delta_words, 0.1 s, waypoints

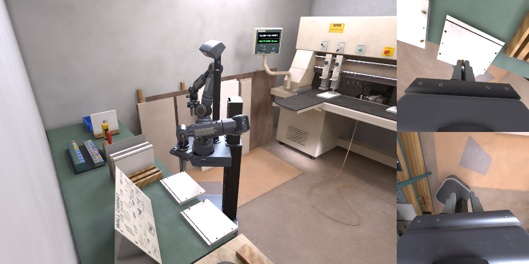R -49 790 2032, -1 100 0, 73 0 69, 34. L -92 775 1154, -1 100 1, -78 -1 63, 6. Base. Camera 946, 0 43 90, 100 1 0

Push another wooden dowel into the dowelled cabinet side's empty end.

R right 0 tipaway 0 L right 16 down 5 near 31 cw 1 tipright 1 close 6 B500500500
